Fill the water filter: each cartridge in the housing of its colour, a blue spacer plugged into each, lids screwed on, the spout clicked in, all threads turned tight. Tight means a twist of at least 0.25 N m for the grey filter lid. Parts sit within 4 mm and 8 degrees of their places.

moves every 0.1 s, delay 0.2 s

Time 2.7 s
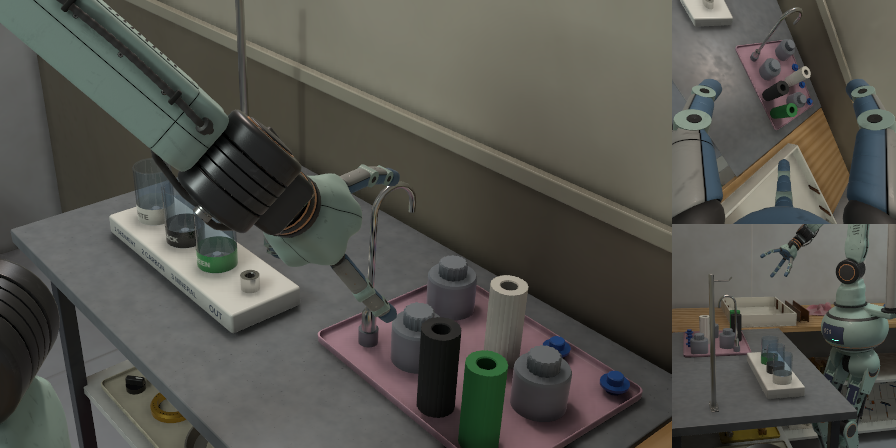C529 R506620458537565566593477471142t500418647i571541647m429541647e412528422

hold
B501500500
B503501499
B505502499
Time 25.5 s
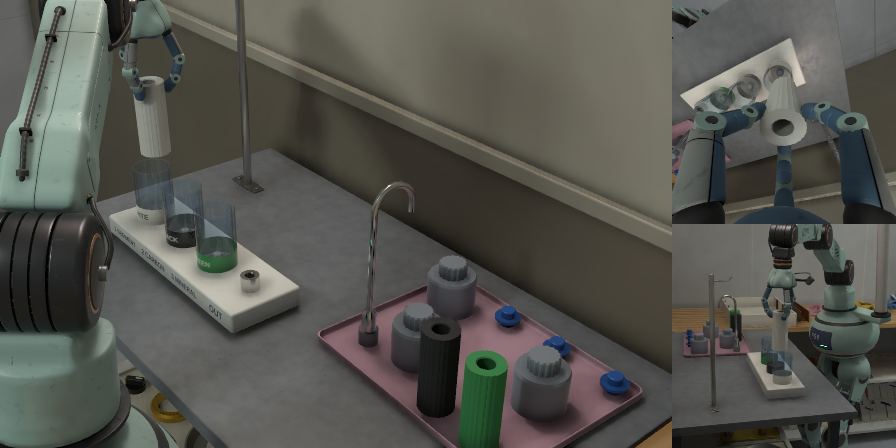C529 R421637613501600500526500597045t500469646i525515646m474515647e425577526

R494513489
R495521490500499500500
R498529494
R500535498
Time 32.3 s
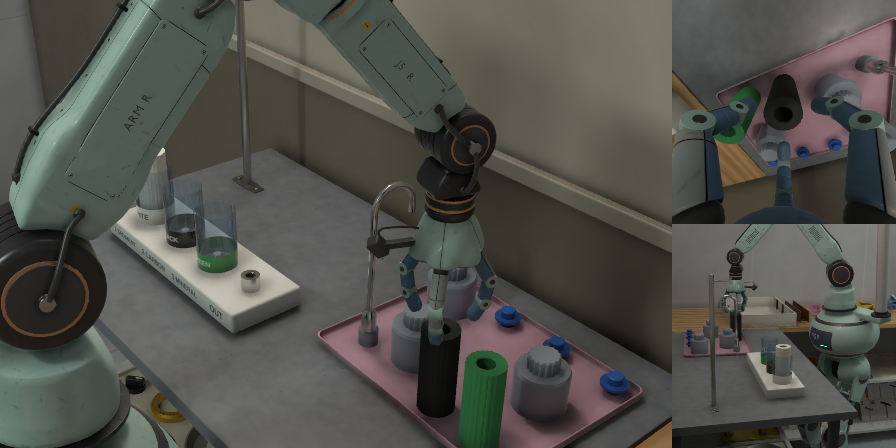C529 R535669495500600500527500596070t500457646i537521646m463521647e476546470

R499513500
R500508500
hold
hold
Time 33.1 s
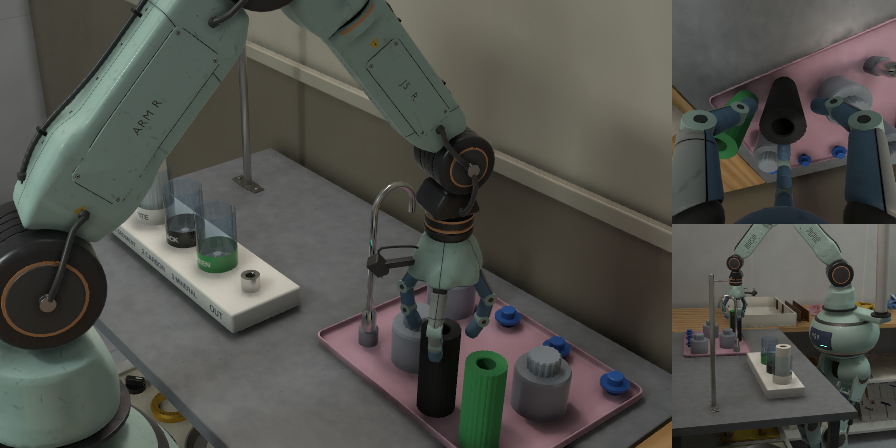C529 R535675495500600500527500596066t500460646i536521646m465520647e480549472

Rt500505500i496497500m505497500
Rt500505500i496497500m505497500
Rt500504500i496498500m505497500
Rt500505500i496498500m505497500
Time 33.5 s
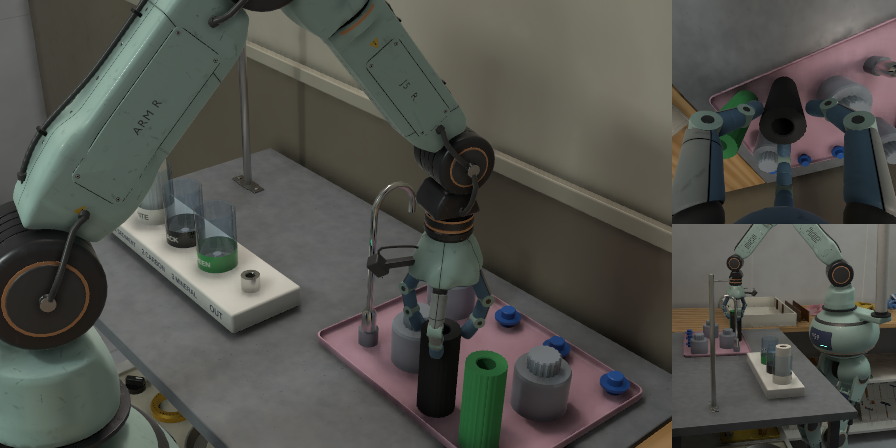C529 R535675495500600500527500596053t500466646i531518646m471517647e480549472

Rt500499500i496498500m501499500
Rt500501500i499500500m502499499
Rt500507498i492495497m510494496
Rt500515495i484491493m518489492
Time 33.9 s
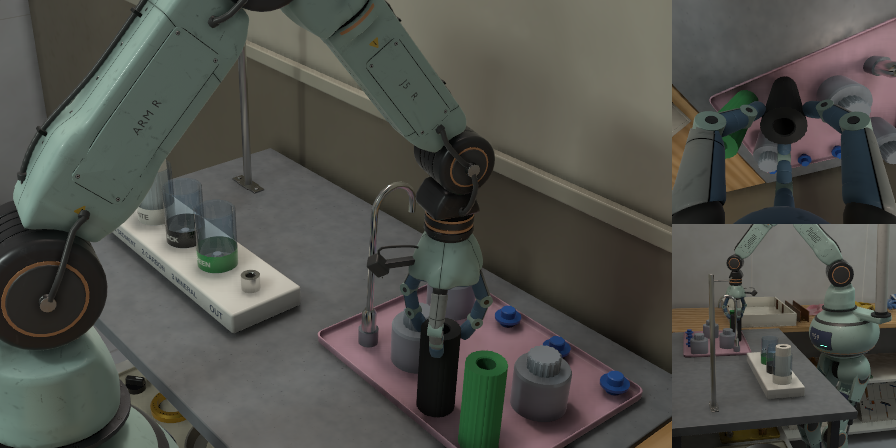C529 R535675495500600500527500596048t500467647i528516647m473516647e480549472

Rt500519493i478487490m523486489
hold
Ri479488491
hold
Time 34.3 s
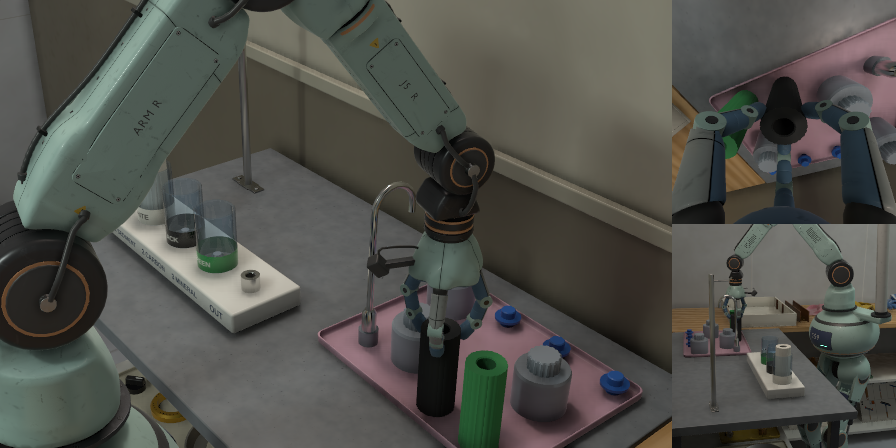C529 R535676495500600500527500596045t500469646i527515646m475515646e480549472

hold
R499487501
R496475503
R485466508500499500500
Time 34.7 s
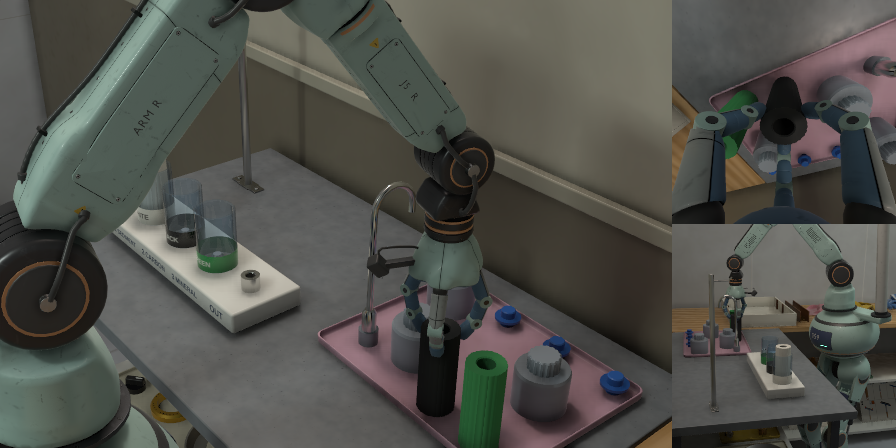C529 R535675495500600500527500596045t500469646i527515646m475515646e480549472

R474464514500497501500
R467468519500497501500
R462472522500497500500
R460475522500497500500
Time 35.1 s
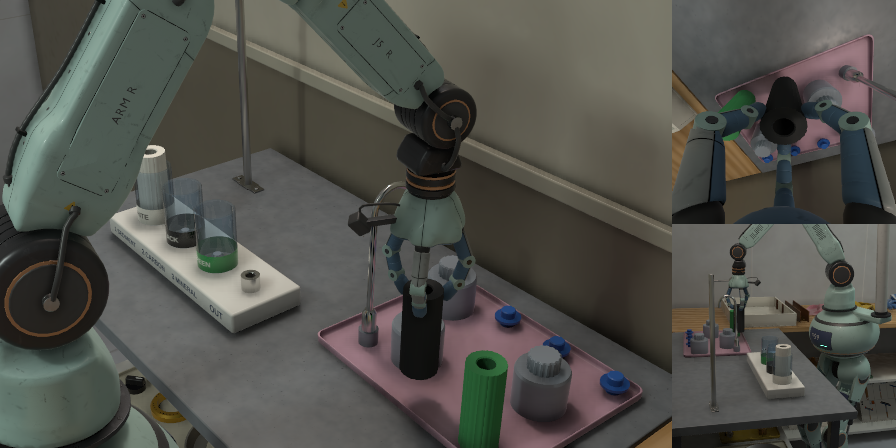C529 R528661499500600500524500597045t500469646i527515646m475515646e470542470

R460475522500497500500
R461475522500497501500
R460475524500497501500
R460476524500497501500
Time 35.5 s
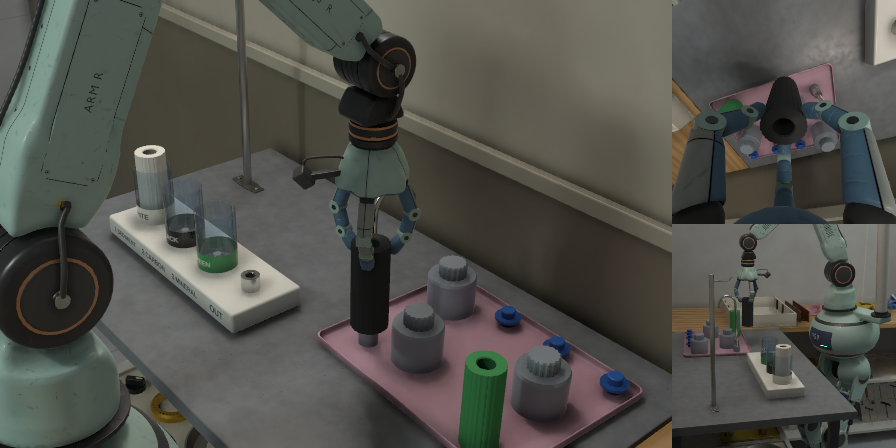C529 R510650509501600500520500598045t500469646i527515646m475515646e455535468

R460476524500497501500
R461478526500497500500
R462480529500497500500
R462482532500497501500
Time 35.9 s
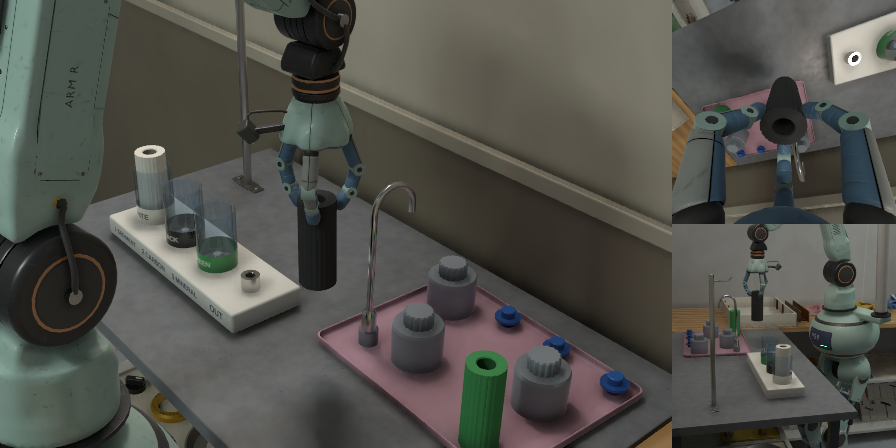C529 R493639519501600500515500599045t500469646i527515646m475515646e444531464

R463485534501497501500
R464488536501497501500
R465490538500497501500
R466494540500496500500
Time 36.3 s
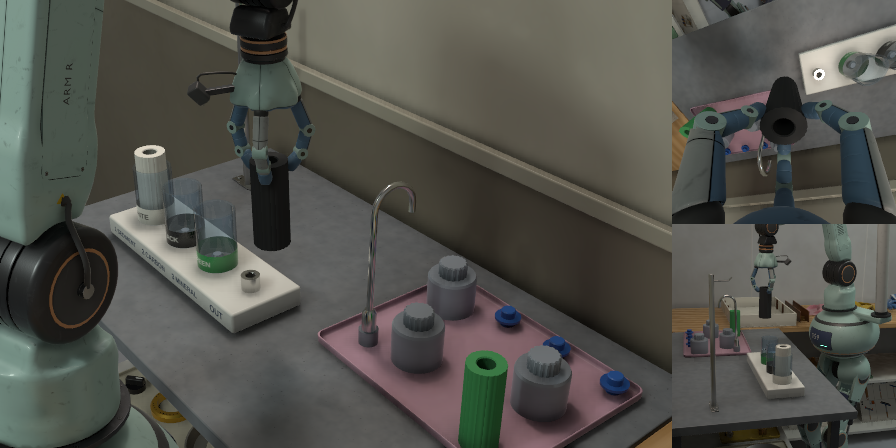C529 R476632533501600500511500599045t500469646i527515646m475515646e439530464

R467496542501496500500
R469498543501497501500
R471501543501497501500
R472503545501497500500
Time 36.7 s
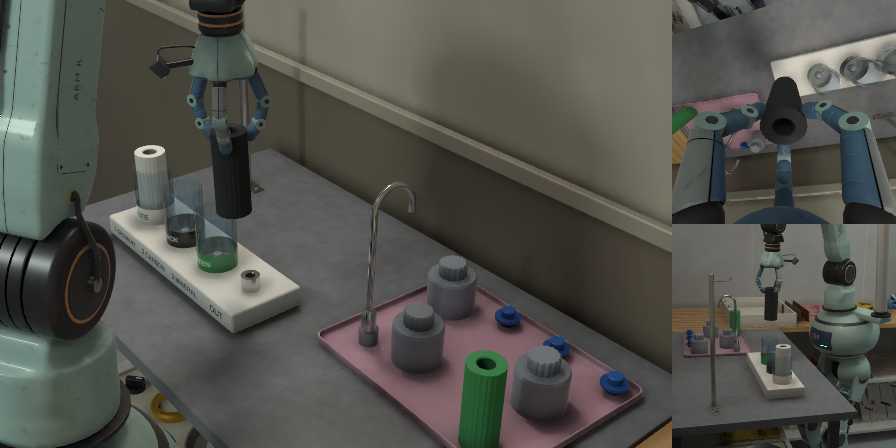C529 R461629550501600500506500600045t500469646i527515646m475515646e438532472

R473504545500497500500
R473504545500497501500
R473505545501497501500
R473505545501497500500
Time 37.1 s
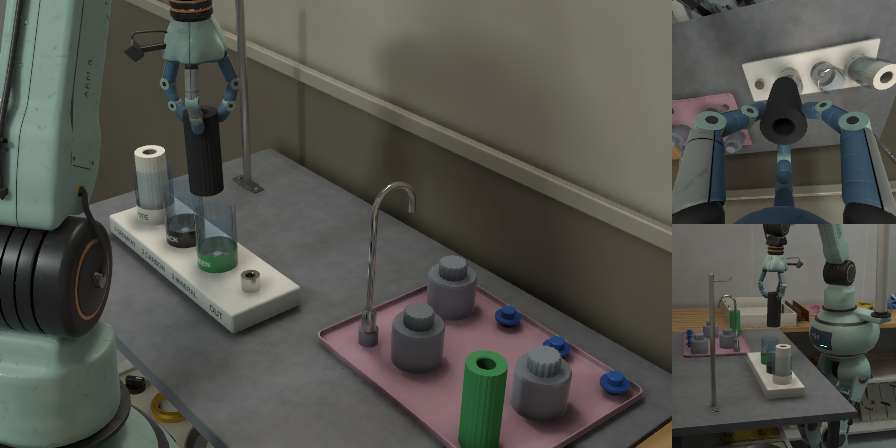C529 R448631569501600499501501600045t500469646i527515646m475515646e437538486

R474505542501497500500
R481510530
R490514517501499500500
R496510506
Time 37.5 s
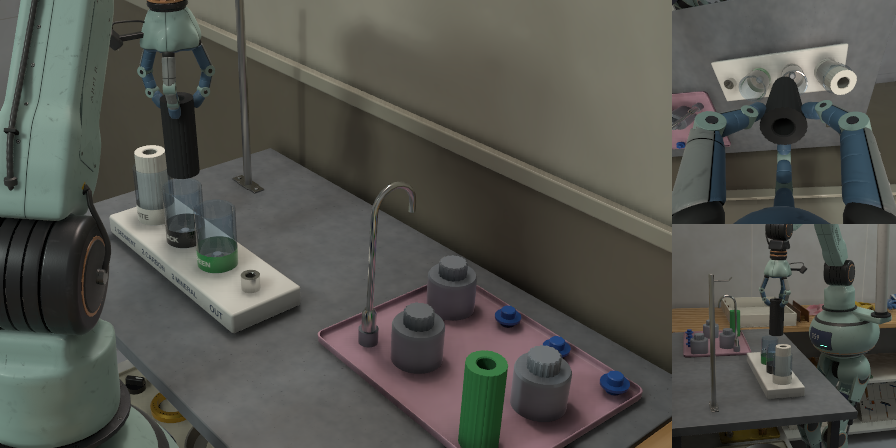C529 R438633586501600499497501600045t500469646i527515646m475515646e433548502

hold
hold
hold
hold
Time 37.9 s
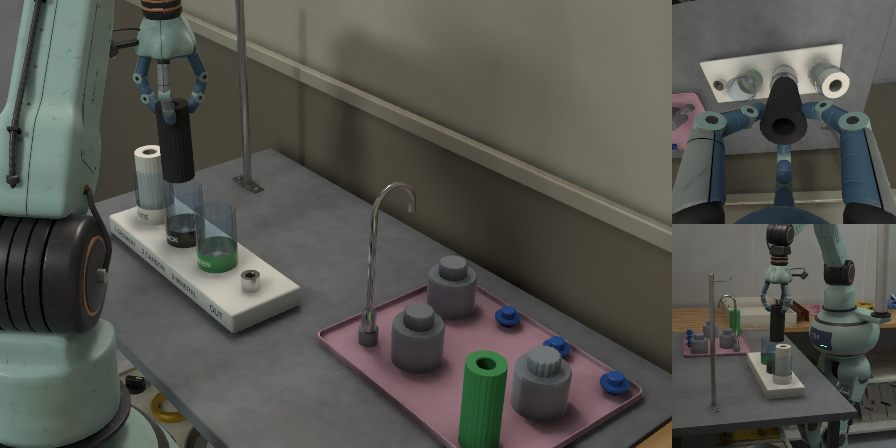C529 R435637590501600500496500600045t500469646i527515646m475515646e432551506

R502508502
R502518502499500501500
R502527501
R501532500499500500500
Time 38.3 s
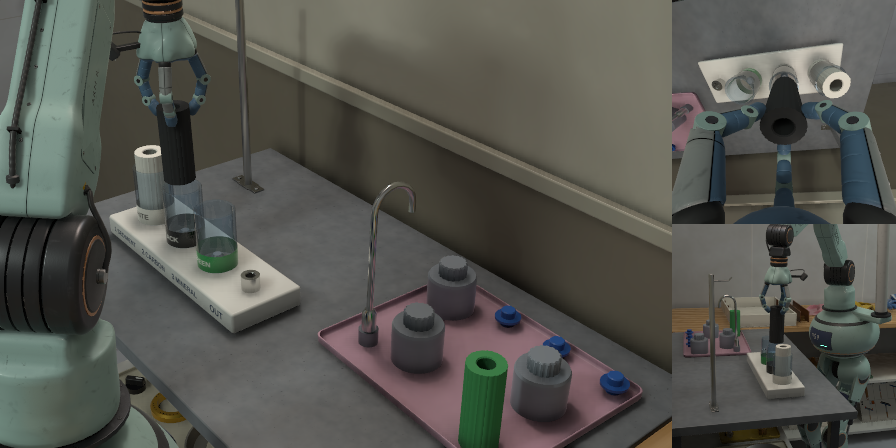C529 R435639591501600500496500600045t500469646i527515646m475515646e432552506

R500533500
R499533500
R500530500
R500527500t500518493i480487491m521486490
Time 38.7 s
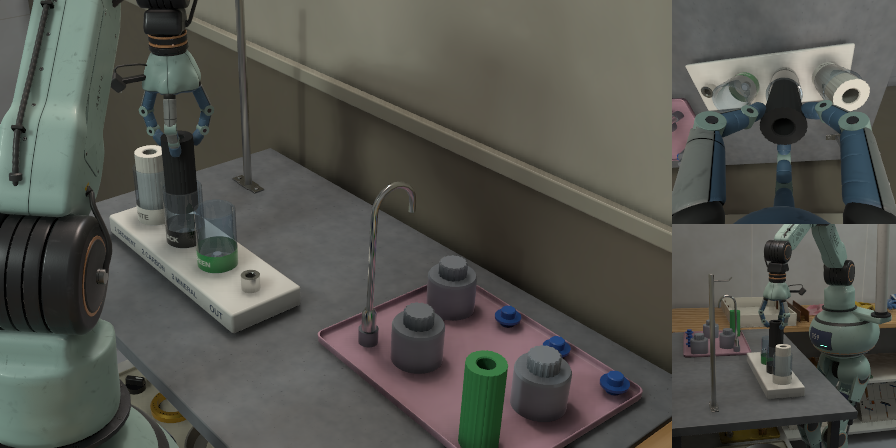C529 R436653591500600498496502600045t500469646i527515646m475515646e433556511

R500520500
R500516499
R500512500
R500510500
